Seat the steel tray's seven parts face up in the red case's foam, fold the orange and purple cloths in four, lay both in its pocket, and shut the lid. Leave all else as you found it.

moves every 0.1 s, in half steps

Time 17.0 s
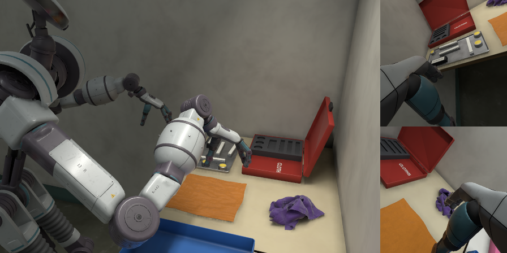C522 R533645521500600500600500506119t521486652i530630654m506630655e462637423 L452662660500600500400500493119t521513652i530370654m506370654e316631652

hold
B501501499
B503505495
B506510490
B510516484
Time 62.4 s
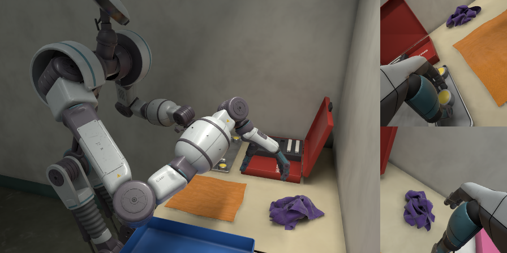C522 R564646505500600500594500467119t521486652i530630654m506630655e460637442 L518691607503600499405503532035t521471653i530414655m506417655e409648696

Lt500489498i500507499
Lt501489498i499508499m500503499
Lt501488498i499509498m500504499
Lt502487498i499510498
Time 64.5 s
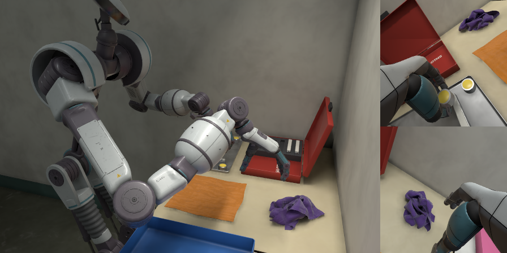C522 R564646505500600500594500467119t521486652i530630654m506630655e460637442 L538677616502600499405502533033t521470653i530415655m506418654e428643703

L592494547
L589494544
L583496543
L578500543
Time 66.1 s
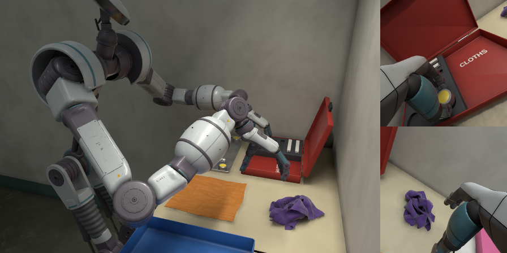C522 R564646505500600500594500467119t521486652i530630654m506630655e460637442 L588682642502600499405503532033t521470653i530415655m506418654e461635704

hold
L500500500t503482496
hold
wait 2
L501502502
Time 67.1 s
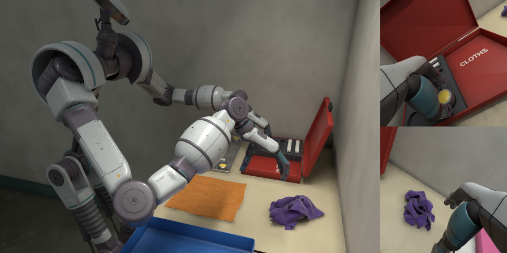C522 R564646505500600500594500467119t521486652i530630654m506630655e460637442 L588682642503600499405503532033t522470653i530415655m506418654e461635704

L498510501
L501510502
L500512500
L500512500
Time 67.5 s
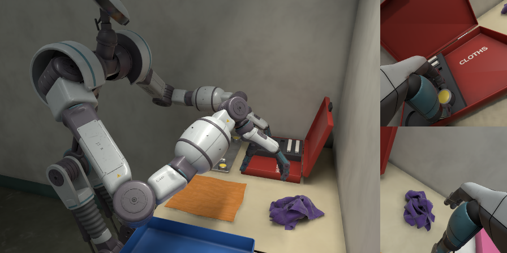C522 R564646505500600500594500467119t521486652i530630654m506630655e460637442 L588685643503600499405503532033t522470653i530415655m506418654e460636703

L500512500
L500514500
L500516500
L503502501
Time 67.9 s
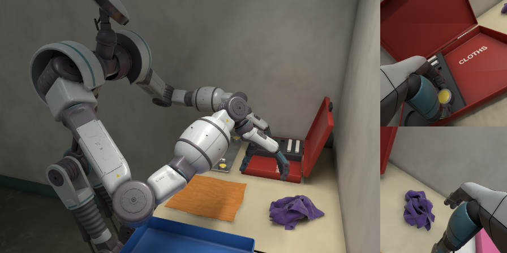C522 R564646505500600500594500467119t521486652i530630654m506630655e460637442 L588685643502600499405503532033t522469653i530414655m506418654e461636703

L500502500
hold
hold
hold
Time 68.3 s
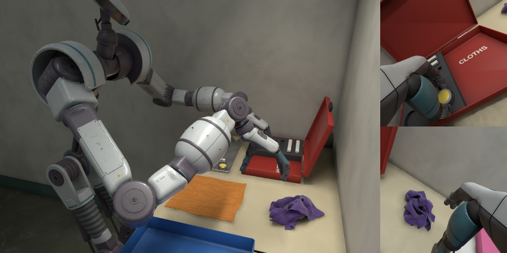C522 R564646505500600500594500467119t521486652i530630654m506630655e460637442 L588685643502600499405502532033t522469653i530414655m506418654e461636703

hold
Lt502483496
Lt501492498i499506498m500502499
L500500500t499500500i500499500m500499500
L502500499t500501500
L504498499t500501500m500499500
Lt500501500i500499500m500499500
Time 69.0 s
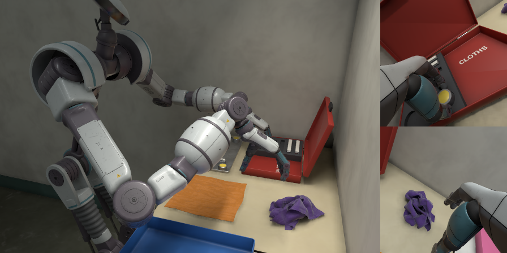C522 R564646505500600500594500467119t521486652i530630654m506630655e460637442 L589685643502600499405503532037t522472653i530413655m505417654e461636703

Lt500501500m500498500
Lt500503500i500496500m500496500
Li500497500m500497500
Li500498500
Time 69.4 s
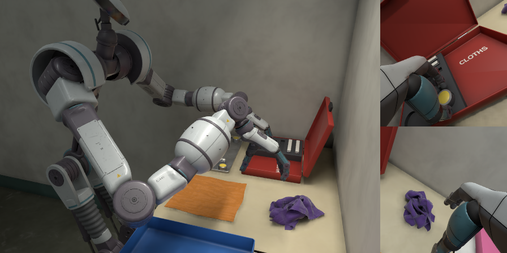C522 R564646505500600500594500467119t521486652i530630654m506630655e460637442 L589685642503600499405503532042t522474653i531410655m505413654e461636703

hold
hold
L500494500t501502500
L500486500
L500476500t500501500m500499500
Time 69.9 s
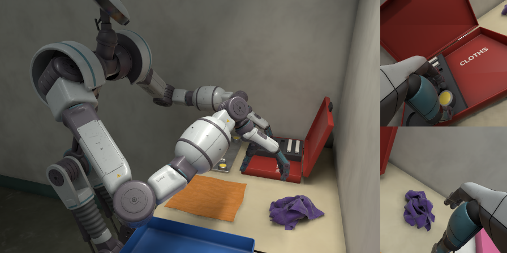C522 R564646505500600500594500467119t521486652i530630654m506630655e460637442 L589683642503600499405503532044t522476653i531409655m505413654e461636703

L496474501t499499500i500501500m500498500
L487478506501502504500t499498500
L478486511502502506500i499501500m500498500
L473494513
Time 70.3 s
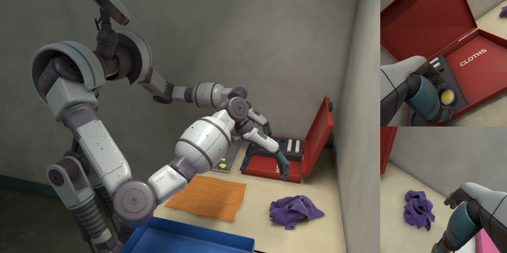C522 R564646505500600500594500467119t521486652i530630654m506630655e460637442 L586679644501600500406501533043t521474653i530410655m505411654e461633706

L470502511501500502500
L476504512
L485504507
L492504502
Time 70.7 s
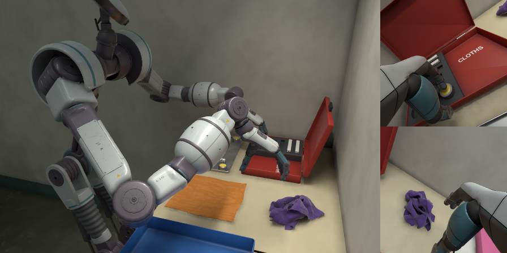C522 R564646505500600500594500467119t521486652i530630654m506630655e460637442 L582680646500600500406500533043t521474653i530410655m505410654e456631708

L498502501
hold
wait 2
L500502500
L500506500
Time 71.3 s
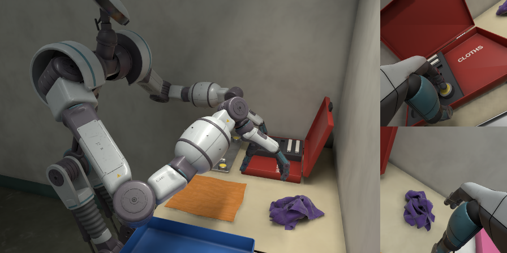C522 R564646505500600500594500467119t521486652i530630654m506630655e460637442 L582680646500600500406500533043t521474653i530410655m505410654e456631708

L500510500
L500512500
L500512500
L498512501
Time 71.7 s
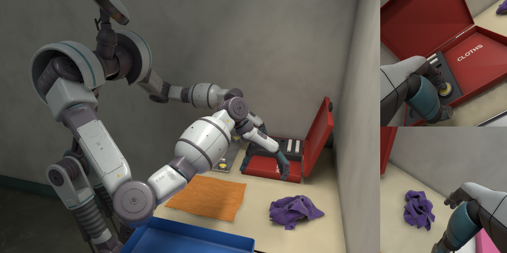C522 R564646505500600500594500467119t521486652i530630654m506630655e460637442 L582682646500600500406500533043t521474653i530411655m505410654e456632707

L500512500m501500501
L500512500
L498516501
L497520499i501499500
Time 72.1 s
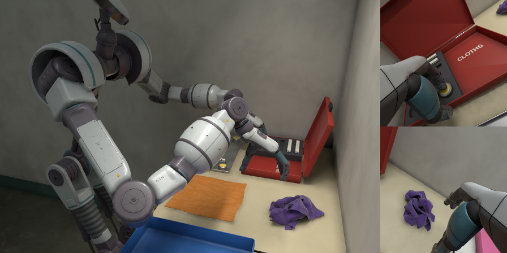C522 R564646505500600500594500467119t521486652i530630654m506630655e460637442 L582682646501600499406502533043t521474653i529411654m506410655e455633707

L497522499i501498500
L497526499
L496528499m499499500
hold
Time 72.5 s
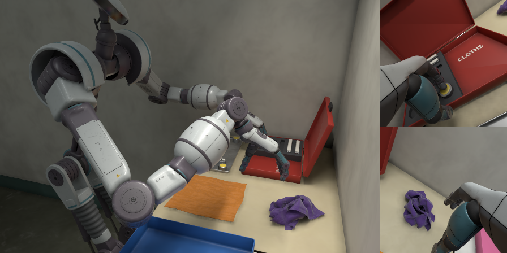C522 R564646505500600500594500467119t521486652i530630654m506630655e460637442 L582683646503600499405503532042t521474653i530412654m506411654e455633707

R503502501 L503502501501500502500i501497501
L504502501501500502500i501497501
Li501497501m500499501
Li500497501
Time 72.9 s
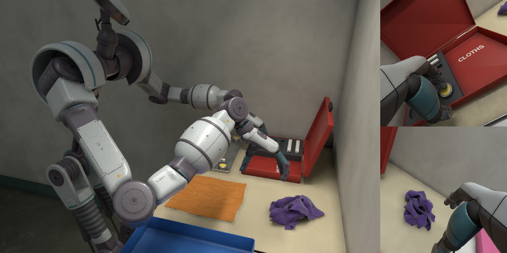C522 R564646505500600500594500467119t521486652i530630654m506630655e460637442 L583683646503600499405503532043t521474653i531411654m505410654e455634707

hold
hold
L497500499t500497500i499503500m500503500
L497496499t500495500i499506500m500506500
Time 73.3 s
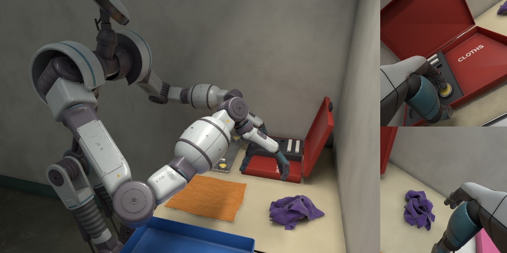C522 R564646505500600500594500467119t521486652i530630654m506630655e460637442 L582682646502600499405503532041t521473653i530410655m505411655e455633707

L495490497
L492482496t500498500i500502500m500501500
L491480497t500492499i500505499m500503499
L492480496t500499500i500501500m500501500
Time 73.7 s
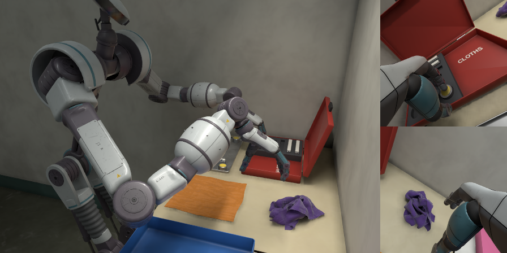C522 R564646505500600500594500467119t521486652i530630654m506630655e460637442 L581679645502600499405502532030t522466653i530416654m505416654e454632708

L495484497t500496499i500504499m500503499
L497488497t500503500i500499500m500499500
hold
hold
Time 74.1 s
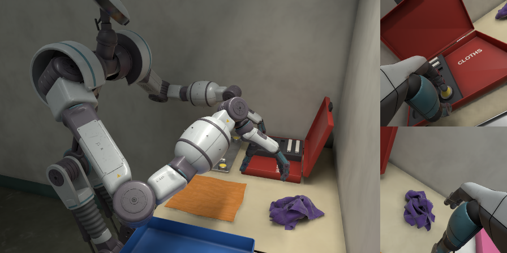C522 R564646505500600500594500467119t521486652i530630654m506630655e460637442 L580677644502600499405502532032t521468653i530416654m505416654e454631708

hold
hold
Le491534478
Le485570450
L498502501e485588431
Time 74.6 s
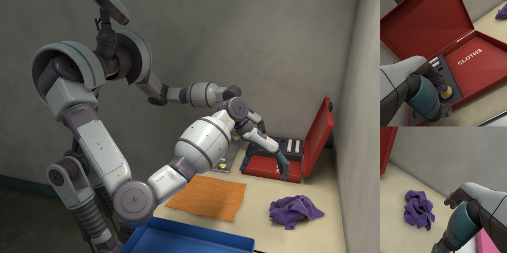C522 R564646505500600500594500467119t521486652i530630654m506630655e460637442 L580677645502600499405503533032t521468653i530416654m505416654e453638704

Le488584428
Le493580423
Le498576419
Le501570416
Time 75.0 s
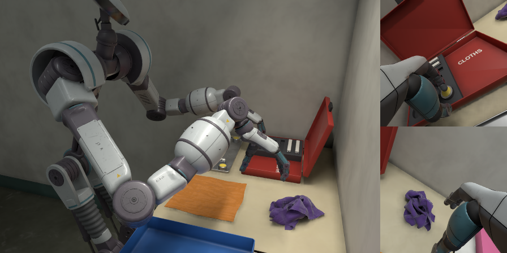C522 R564646505500600500594500467119t521486652i530630654m506630655e460637442 L580677645502600499405503532032t521468653i530416654m505416654e451654689

L500502500e504566413
Le508560410
L499502498e511556407
Le515550405
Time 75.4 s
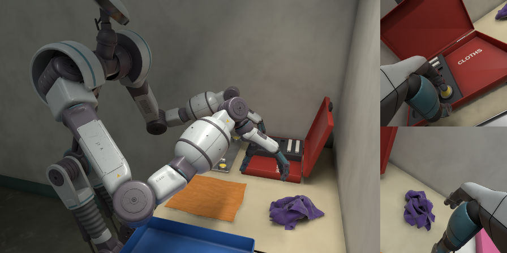C522 R564646505500600500594500467119t521486652i530630654m506630655e460637442 L580677645503600499405503532032t521468653i530416654m505416654e452667670

Le518544404
L500500500e520538404
Le524532402
Le528528401
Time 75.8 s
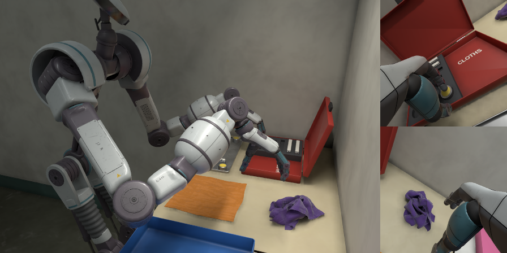C522 R564646505500600500594500467119t521486652i530630654m506630655e460637442 L580677645503600499405503532032t521468653i530416654m505416654e456675651

Le530522403
Le533516404
L502500499e535510403
Le537504405
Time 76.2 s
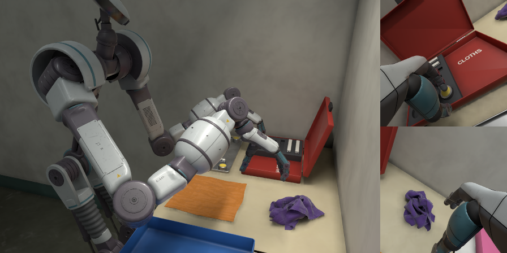C522 R564646505500600500594500467119t521486652i530630654m506630655e460637442 L580677645503600498405503532032t521468653i530416654m505416654e462678631

L500500500e538498407
Le540494408
Le541488410
Le544484413
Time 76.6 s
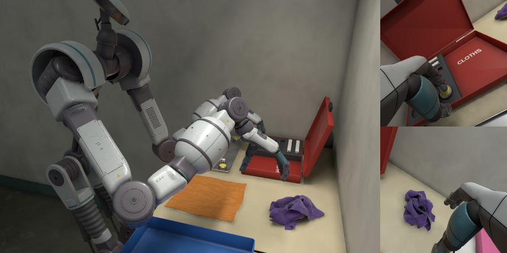C522 R564646505500600500594500467119t521486652i530630654m506630655e460637442 L580677645503600498405503532032t521468653i530416654m505416654e469677612

Le545478417
Le546476419
L502500499e547470421
Le548466424
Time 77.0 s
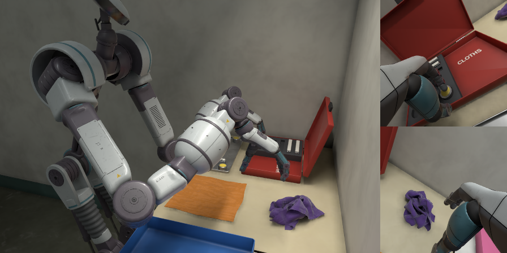C522 R564646505500600500594500467119t521486652i530630654m506630655e460637442 L580677645503600499405503532032t521468653i530416654m505416654e478672595

Le548462426
Le548458431
Le549454435
Le548450439
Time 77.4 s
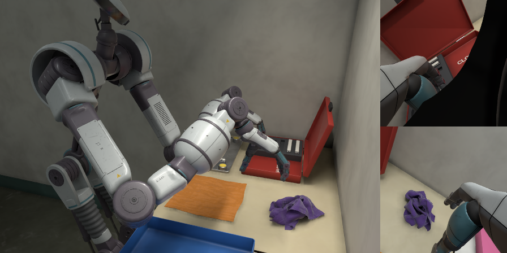C522 R564646505500600500594500467119t521486652i530630654m506630655e460637442 L580677645503600499405503532032t521468653i530416654m505415654e488664581

Le547448441
Le536460460
hold
hold
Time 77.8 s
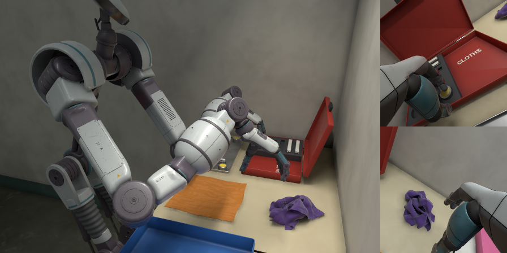C522 R564646505500600500594500467119t521486652i530630654m506630655e460637442 L580677645502600499405503532032t521468653i530416654m505415654e495657572

hold
L500500500
hold
L499500498500502500500
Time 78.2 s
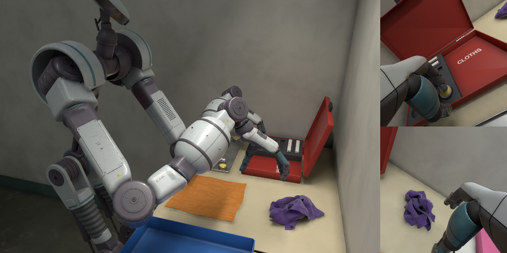C522 R564646505500600500594500467119t521486652i530630654m506630655e460637442 L580677645502600499405502532032t521468653i530416654m505415654e494657572

L495498497500504500500e494508508
L491498497500508500500e484518517
L481496493500514500500e472532532
L474494489500520500500e463540543
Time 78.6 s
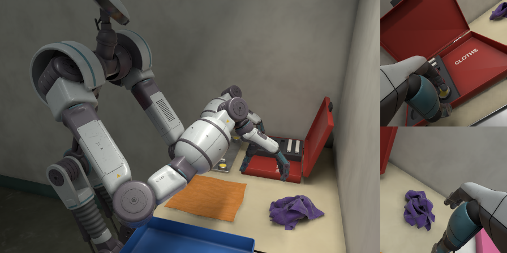C522 R564646505500600500594500467119t521486652i530630654m506630655e460637442 L578676644502600500407502538032t521468653i530416654m505415654e492660576

R500500500 L463496482500528500500e455544550
L456496478500534500500e452544555
L451496477498538501500e451542559
L451498477498538501500e451540564
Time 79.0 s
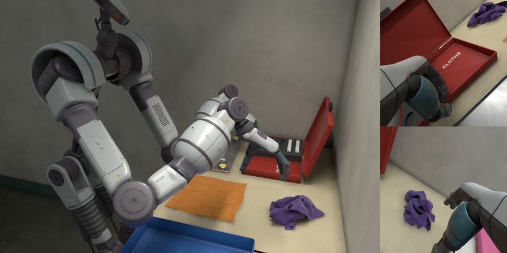C522 R564646505500600500594500467119t521486652i530630654m506630655e460637442 L570676640502600500418502557032t521468653i530416654m505415654e482669586

L454496479498538501500e445540578
L454498479498536501500e422548619
L454500479496538501500e410546643
L451502477496538501500e416532639
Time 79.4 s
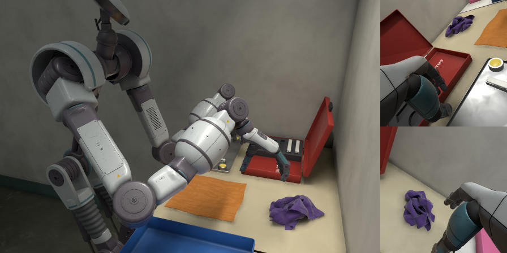C522 R564646505500600500594500467119t521486652i530630654m506630655e460637442 L561675635502600500435501576032t521468653i530416654m505415654e467678607

L451500477496538501500e431516620
L452500475496538501500e442508604
L452502475496540501500e449502593
L452502473496540501500e455496583
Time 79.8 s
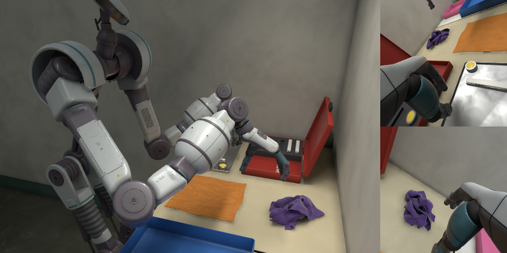C522 R564646505500600500594500467119t521486652i530630654m506630655e460637442 L551675630501600500458501591032t521468653i530416654m505415654e455680629

L452504475496540499500e459492576
L452506475496540499500e463490570
L452508475496540501500e466488571
L454508472496538501500e470484572
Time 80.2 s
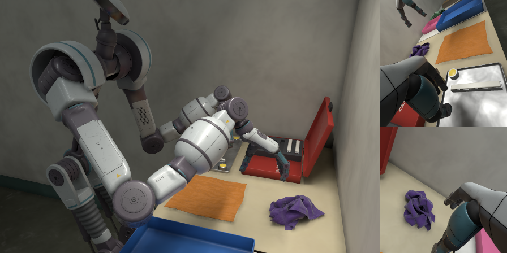C522 R564646505500600500594500467119t521486652i530630654m506630655e460637442 L541676625501600498484502599032t521468653i530416654m505415654e447678644

L454512474496538501500e471480574
L455514476496538501500e474478573
L460516479496538501500e479472574
L463518482496534501500e483470572
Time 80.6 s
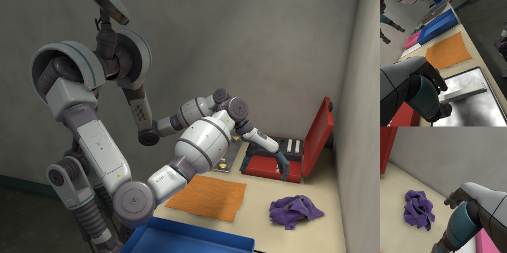C522 R564646505500600500594500467119t521486652i530630654m506630655e460637442 L532679620500600497511503599032t521468653i530416654m505415654e442674659

L471524486496528501500e484468570
L478530490498522501500e487468565
L486528496498516501500e491472551
L491522499498510501500e494480535
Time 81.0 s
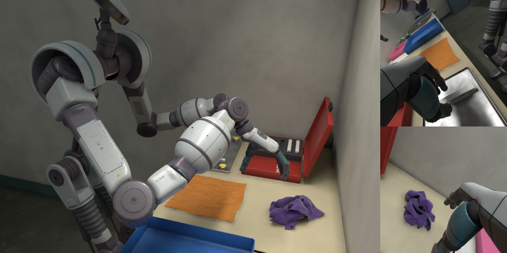C522 R564646505500600500594500467119t521486652i530630654m506630655e460637442 L527684618499600497527504596032t521468653i530416654m505415654e440667672

L496512499e495490518
L499504498
hold
hold
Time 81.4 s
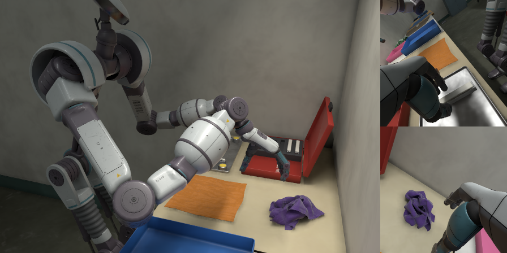C522 R564646505500600500594500467119t521486652i530630654m506630655e460637442 L527686618499600496529504596032t521468653i530416654m505415654e439666674

hold
L497502499e497494511
L494504495i500501500m500501500e494488521
L492510494t500499500e491486526
